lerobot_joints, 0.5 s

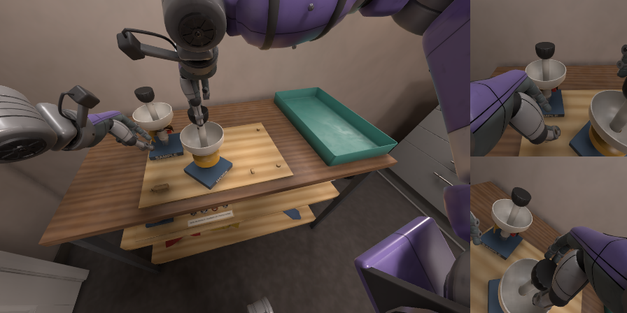R joints 153 36 -108 114 -103 77 -93, 528 -85 241, 0 0 -100, 99 -13 0, 61, tips 15 9 124, 24 85 126, 6 86 125, -10 40 65. L joints 114 50 -80 120 -125 61 -87, 541 51 182, 6 -53 -85, -100 -10 0, 16, tips 15 -25 124, 15 -69 126, 7 -44 74, -10 -40 66. Torso joints 368. Base. Head -24 47. Camera 177 -32 447, 62 -27 -73, -40 -92 0
{"right_j1.pos": 152.5, "right_j2.pos": 35.9, "right_j3.pos": -107.6, "right_j4.pos": 114.2, "right_j5.pos": -103.5, "right_j6.pos": 77.3, "right_j7.pos": -93.0, "right_grip.pos": 64, "right_thumb_x.pos": 15.1, "right_thumb_y.pos": 9.0, "right_thumb_z.pos": 124.4, "right_index_x.pos": 24.3, "right_index_y.pos": 85.1, "right_index_z.pos": 125.6, "right_middle_x.pos": 6.2, "right_middle_y.pos": 85.6, "right_middle_z.pos": 125.3, "right_ring_x.pos": -9.7, "right_ring_y.pos": 40.1, "right_ring_z.pos": 65.0, "left_j1.pos": 113.6, "left_j2.pos": 50.2, "left_j3.pos": -79.7, "left_j4.pos": 120.3, "left_j5.pos": -124.7, "left_j6.pos": 61.0, "left_j7.pos": -87.0, "left_grip.pos": 16, "left_thumb_x.pos": 15.0, "left_thumb_y.pos": -25.3, "left_thumb_z.pos": 124.4, "left_index_x.pos": 14.8, "left_index_y.pos": -68.7, "left_index_z.pos": 125.8, "left_middle_x.pos": 6.7, "left_middle_y.pos": -43.6, "left_middle_z.pos": 74.2, "left_ring_x.pos": -9.9, "left_ring_y.pos": -40.5, "left_ring_z.pos": 65.9, "t1.pos": 368.3, "forward.pos": 0.0, "left.pos": 0.0, "turn_left.pos": 0.0, "pan.pos": -23.7, "tilt.pos": 47.0}

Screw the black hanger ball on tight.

{"right_j1.pos": 152.8, "right_j2.pos": 38.0, "right_j3.pos": -103.0, "right_j4.pos": 113.3, "right_j5.pos": -100.9, "right_j6.pos": 80.1, "right_j7.pos": -96.3, "right_grip.pos": 83, "right_thumb_x.pos": 15.1, "right_thumb_y.pos": -0.3, "right_thumb_z.pos": 124.4, "right_index_x.pos": 23.7, "right_index_y.pos": 93.9, "right_index_z.pos": 125.6, "right_middle_x.pos": 6.2, "right_middle_y.pos": 93.7, "right_middle_z.pos": 125.3, "right_ring_x.pos": -9.7, "right_ring_y.pos": 40.1, "right_ring_z.pos": 66.0, "left_j1.pos": 113.6, "left_j2.pos": 50.2, "left_j3.pos": -79.7, "left_j4.pos": 120.3, "left_j5.pos": -124.8, "left_j6.pos": 61.1, "left_j7.pos": -86.9, "left_grip.pos": 17, "left_thumb_x.pos": 15.2, "left_thumb_y.pos": -25.5, "left_thumb_z.pos": 124.3, "left_index_x.pos": 14.6, "left_index_y.pos": -68.3, "left_index_z.pos": 125.8, "left_middle_x.pos": 6.6, "left_middle_y.pos": -43.6, "left_middle_z.pos": 73.5, "left_ring_x.pos": -9.9, "left_ring_y.pos": -40.6, "left_ring_z.pos": 65.4, "t1.pos": 368.4, "forward.pos": 0.0, "left.pos": 0.0, "turn_left.pos": 0.0, "pan.pos": -23.6, "tilt.pos": 47.0}
